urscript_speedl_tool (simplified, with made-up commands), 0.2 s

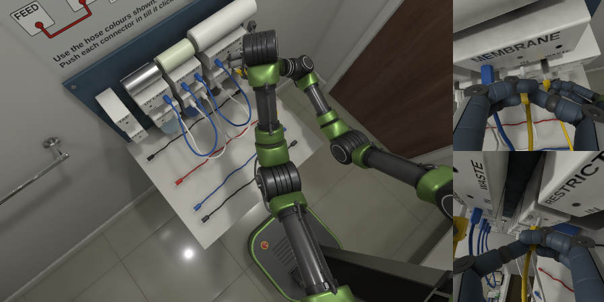R 67 757 519, -99 13 -7, 9 90 42, 0, tips 0 -7 127, 12 -1 128, -12 15 133. L 51 671 505, -44 80 40, 87 28 40, 0, tips 0 8 127, 12 3 128, -12 -14 132. Base. Camera 991, 2 96 29, 100 -2 0

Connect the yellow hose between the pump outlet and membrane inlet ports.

right: speedl(in_tool([-0.045, 0.020, 0.041, 0.05, 0.11, -0.12]), a=5)
right: rq_move(255)
right: set_thumb([0.000, 0.000, 0.000])
right: set_index([0.000, 0.000, 0.000])
right: set_middle([0.000, 0.000, 0.000])
left: speedl(in_tool([0.002, 0.002, 0.007, 0.00, 0.00, 0.00]), a=5)
left: rq_move(255)
left: set_thumb([0.000, 0.000, 0.000])
left: set_index([0.000, 0.000, 0.000])
left: set_middle([0.000, 0.000, 0.000])
set_base([0.000, 0.000, 0.00])
